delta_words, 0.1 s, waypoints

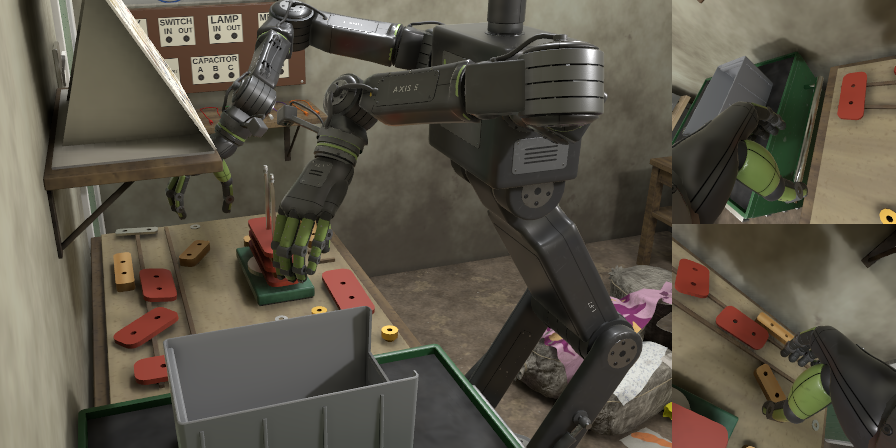R -248 510 1260, -2 100 -2, -94 -2 -33, 66, tips 15 6 124, 21 87 126, 4 87 125, -13 87 122, -28 90 109. L -47 446 919, 0 100 0, 54 -1 84, 78, tips 15 0 124, 21 -93 125, 4 -93 125, -12 -94 121, -27 -94 107. Base. Camera 630, 0 40 92, 100 1 0

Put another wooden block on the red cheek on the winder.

R left 68 down 24 tipnear 1 ccw 1 tipright 1 open 1t500500500i500500500m500500500r500501500l500500500 L right 1 tipaway 0 open 1t500500500i500500500m500500500l500500500 B500500499
